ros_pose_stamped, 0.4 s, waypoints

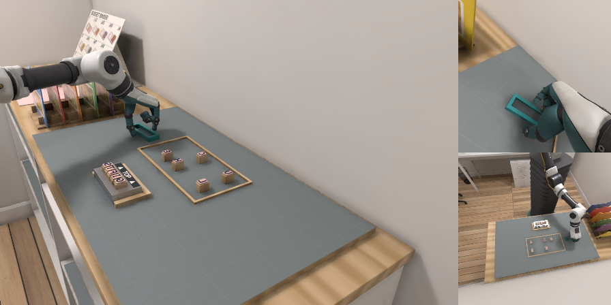R 642 -247 30, 0 0 -100, 95 -30 0, 32, tips 15 14 124, 15 79 126, 6 44 74, -10 40 65, -21 39 59. Base. Camera -60 -945 440, 77 46 -45, 52 -86 2
pose: {position: {x: 0.6420, y: -0.2474, z: 0.0298}, orientation: {x: -0.808, y: -0.590, z: 0.000, w: 0.002}}
gripper: {position: 0.0325}
thumb: {thumb_x: 0.0153, thumb_y: 0.0139, thumb_z: 0.1245}
index: {index_x: 0.0152, index_y: 0.0792, index_z: 0.1256}
middle: {middle_x: 0.0064, middle_y: 0.0435, middle_z: 0.0743}
ring: {ring_x: -0.0097, ring_y: 0.0400, ring_z: 0.0655}
little: {little_x: -0.0214, little_y: 0.0388, little_z: 0.0591}
base: {forward: 0.0000, left: 0.0000, turn_left: 0.000}

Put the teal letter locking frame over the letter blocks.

pose: {position: {x: 0.6421, y: -0.2473, z: 0.0300}, orientation: {x: -0.808, y: -0.590, z: 0.000, w: 0.002}}
gripper: {position: 0.0203}
thumb: {thumb_x: 0.0154, thumb_y: 0.0217, thumb_z: 0.1245}
index: {index_x: 0.0153, index_y: 0.0690, index_z: 0.1257}
middle: {middle_x: 0.0064, middle_y: 0.0437, middle_z: 0.0737}
ring: {ring_x: -0.0098, ring_y: 0.0397, ring_z: 0.0651}
little: {little_x: -0.0212, little_y: 0.0388, little_z: 0.0592}
base: {forward: 0.0002, left: 0.0000, turn_left: 0.000}
